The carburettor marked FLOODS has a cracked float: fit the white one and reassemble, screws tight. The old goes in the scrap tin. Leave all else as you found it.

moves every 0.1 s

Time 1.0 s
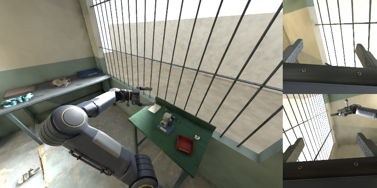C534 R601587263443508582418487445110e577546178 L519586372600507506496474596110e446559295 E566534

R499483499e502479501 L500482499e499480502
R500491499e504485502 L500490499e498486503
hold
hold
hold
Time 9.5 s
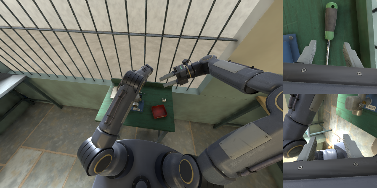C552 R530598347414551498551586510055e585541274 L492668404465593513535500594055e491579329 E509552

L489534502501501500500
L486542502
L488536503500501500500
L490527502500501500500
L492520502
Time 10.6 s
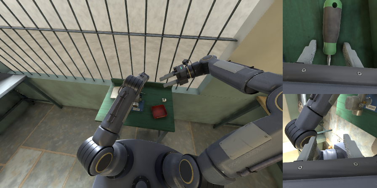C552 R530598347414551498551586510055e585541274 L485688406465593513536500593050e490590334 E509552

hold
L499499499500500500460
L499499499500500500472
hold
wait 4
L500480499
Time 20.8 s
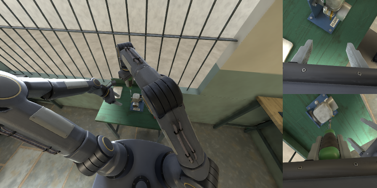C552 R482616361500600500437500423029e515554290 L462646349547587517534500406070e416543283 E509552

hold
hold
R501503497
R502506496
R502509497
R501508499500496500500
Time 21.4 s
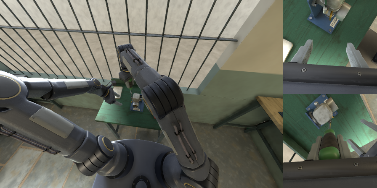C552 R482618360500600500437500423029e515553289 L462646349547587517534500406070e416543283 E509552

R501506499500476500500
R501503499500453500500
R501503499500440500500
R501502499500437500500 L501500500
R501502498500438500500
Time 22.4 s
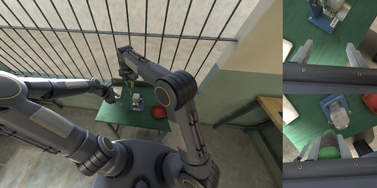C552 R482619361500600501592500460029e526552295 L462646349547587517534500406070e416543283 E509552

R502502498498436500500
R501502497499436499500
R501502497499437499500
R502502497499437499500
R503502498498437499500
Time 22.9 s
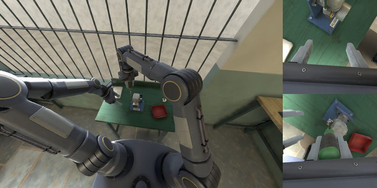C552 R482619361499600501577500564029e532553299 L462646349547587517534500406070e416543283 E509552

R503502498499438499500
R502502498499437499500
R502502498499436498500
R502502498499438498500
R503502498500442499500
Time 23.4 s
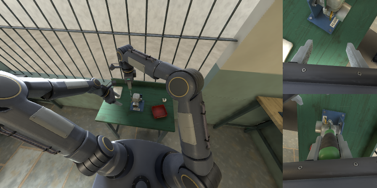C552 R482619360499600500478500597029e536555303 L462646349547587517534500406070e416543283 E509552

R503502498500462499500
R503502498500484499500
hold
hold
R503502499499476499500
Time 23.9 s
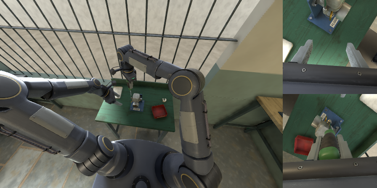C552 R482619360499600501446499584029e538556304 L462646349547587517534500406070e416543283 E509552

R503501499500455499500
R503496499500463499500
R502492498500489498500
R502492499500522498500
R500496498500546499500
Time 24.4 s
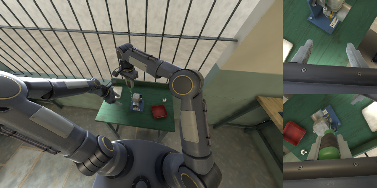C552 R482618360501600500423501564029e538557305 L462646349547587517534500406070e416543283 E509552

R501498499500558500500
R501498499500562500500
R501499499501562500500
R501499499501562500500
R501499498500563500500
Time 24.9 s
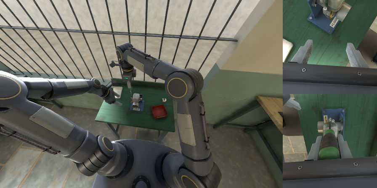C552 R482617360501600500519500598029e534554302 L462646349547587517534500406070e416543283 E509552

R501499498500562500500
R501499499500562500500
R501499499500561500500e488497491
R501499499500561500500
R501499498500561500500
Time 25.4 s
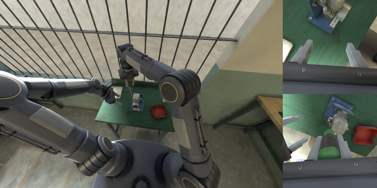C552 R482617360500600500596500527029e529553297 L462646349547587517534500406070e416543283 E509552

R501499498500561500500
R501499499500563500500
R501500499500561500500
R501500499500563500500
R501499498501561500500
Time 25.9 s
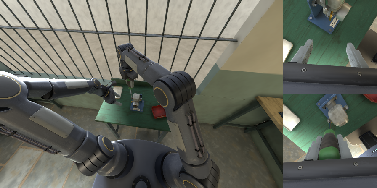C552 R482618360500600499568500427029e524552294 L462646349547587517534500406070e416543283 E509552

R501499498500562499500
R501499498500562500500
R501499499500563500500
R501499499500561500500
R500499499500558500500
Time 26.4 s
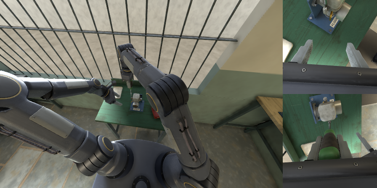C552 R482618360500600500467500406029e518553290 L462646349547587517534500406070e416543283 E509552

R501499499500538500500
R501499498500515500500
hold
hold
R501504499
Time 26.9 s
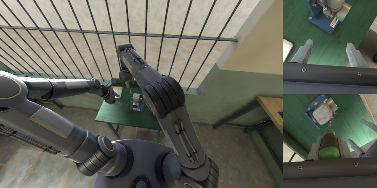C552 R482618360500600500437500423029e516553289 L462646349547587517534500406070e416543283 E509552

R501508499500496500500
R501507499500476500500
R501502499501454500500
R501502499500440500500
R501502499500438500500
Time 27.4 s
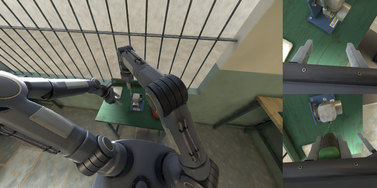C552 R482619360501600500486501401029e519553291 L462646349547587517534500406070e416543283 E509552

R501502499499438501500
R501502499499436501500
R501502499499437500500
R501502498499438500500
R501502498499438500500
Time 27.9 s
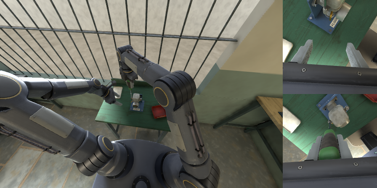C552 R482619361501600501581500441029e525552295 L462646349547587517534500406070e416543283 E509552

R501502498499436500500
R501502498499436500500
R501502498498438500500
R501502498498437499500
R501502497499438499500
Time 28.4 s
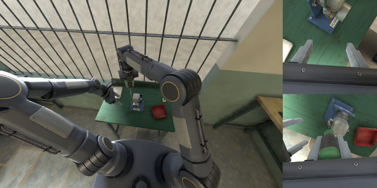C552 R482619361500600501593500536029e530553299 L462646349547587517534500406070e416543283 E509552

R502502497499437500500
R502502497499437500500
R502502498499437499500
R502502498499437499500
R502502498499438499500
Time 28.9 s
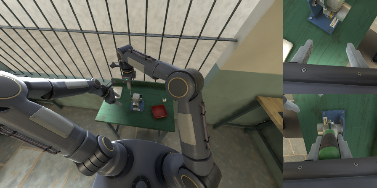C552 R481619361499600501500499600029e536555303 L462646349547587517534500406070e416543283 E509552

R502502498500437499500
R502502498500438499500
R503501498500441499500
R503496498500462499500
R502492499500488499500
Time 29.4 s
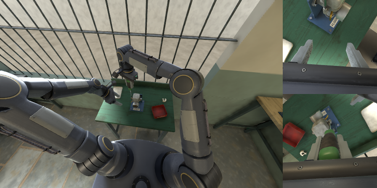C552 R481619360499600500419499558029e539557306 L462646349547587517534500406070e416543283 E509552

R502492499500521499500
R501496499500547500500
R501498499500560500500
R501499499500561500500
R501499499500562500500
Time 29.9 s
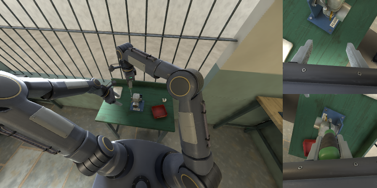C552 R482617360500600500476500597029e536555303 L462646349547587517534500406070e416543283 E509552

R501499499500561500500
R501499499500562500500
R501499499500562500500
R501499499500562500500
R501499499500563500500
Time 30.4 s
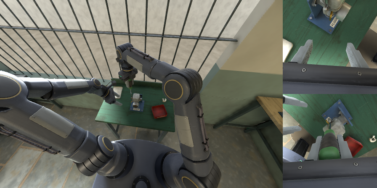C552 R482617360500600500575500567029e532553300 L462646349547587517534500406070e416543283 E509552

R501499499500563500500
R502499499500562500500
R502499498500562500500
R501499498500562500500
R501499498500563500500e486499490
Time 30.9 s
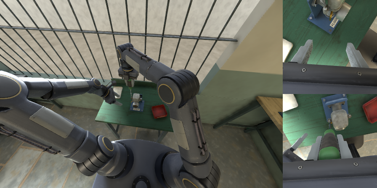C552 R482617360500600500593500463029e527552296 L462646349547587517534500406070e416543283 E509552

R501499498500562500500
R501499498500562500500
R501499499500562499500
R501499499500562499500
R501499498501563500500
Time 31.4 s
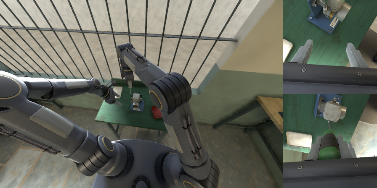C552 R482617360500600499510499400029e520553292 L462646349547587517534500406070e416543283 E509552

R501499498501563500500
R501499498500557500500
R501499499500537500500
hold
hold
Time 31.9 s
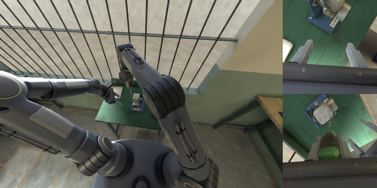C552 R482617360500600500437500422029e516553289 L462646349547587517534500406070e416543283 E509552

R501499499500500500500
hold
R501500499
R501504498
R501508498500496500500
R501507499500476500500
R501502499500454500500
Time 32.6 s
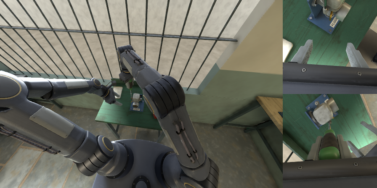C552 R482619360500600500447500415029e517553290 L462646349547587517534500406070e416543283 E509552

R501502500500441500500
R501502500500438501500
R501502499499437501500
R501502499499437501500
R500502499499437500500
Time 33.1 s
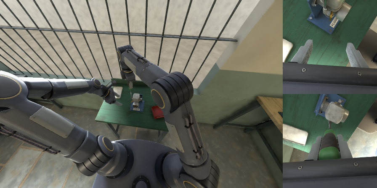C552 R482619361500600501549500413029e523552294 L462646349547587517534500406070e416543283 E509552

R501502499499437500500
R501502498499437500500
R501502498499438501500
R501502498499438500500
R501502498499436500500
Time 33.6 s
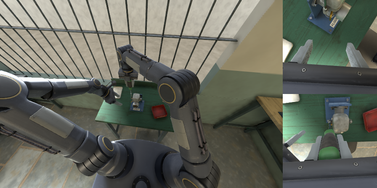C552 R482619361500600501600500503029e528553297 L462646349547587517534500406070e416543283 E509552

R501502498499437500500
R501502497499438499500
R501502497499437499500
R501502497499437499500
R502501498499438499500
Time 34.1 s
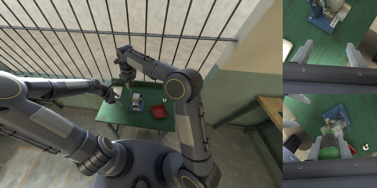C552 R481619361500600501542499591029e534554301 L462646349547587517534500406070e416543283 E509552

R502501498499437499500
R502501498499438499500
R503501498499436499500
R503501498500438499500
R503501498500442500500
